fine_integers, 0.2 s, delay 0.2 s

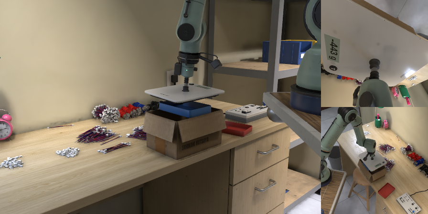R 571 -401 186, 11 -9 -99, 15 99 -7, 0. Camera 562 594 382, 9 -97 -24, -100 -9 -1
57108,-40132,18615,2177,30190,-1225,0

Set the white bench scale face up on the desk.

57076,-40083,19723,2156,30159,-1241,0
